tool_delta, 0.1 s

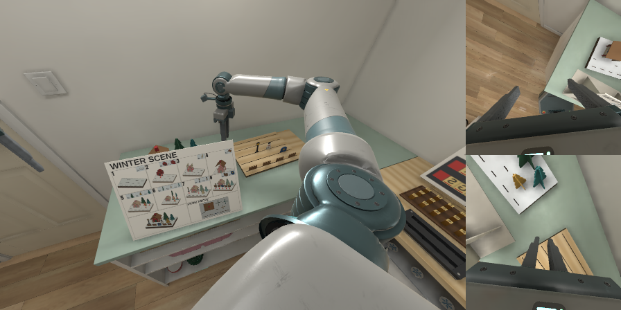R -38 485 625, 0 100 0, 32 0 95, 22. L -570 320 227, 0 100 -1, 61 1 79, 128. Base. Head -47 44. Camera 629, 0 70 72, 100 0 0

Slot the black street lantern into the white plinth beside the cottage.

R454524502500499476500 L500500500 B500500500 E501500
